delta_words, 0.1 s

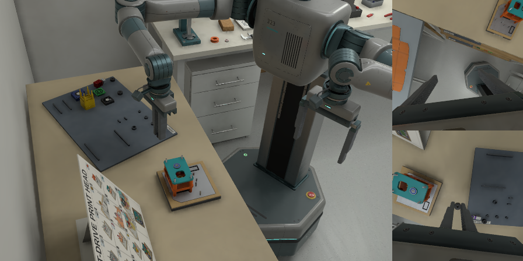R -83 940 1057, -1 100 0, -58 0 81, 19. L 375 793 859, 0 100 0, -74 0 67, 128. Base. Camera 1043, 3 66 75, 100 -4 0

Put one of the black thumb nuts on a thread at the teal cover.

R right 49 up 24 near 69 ccw 29 close 19 L up 1 tipaway 0 B500500500
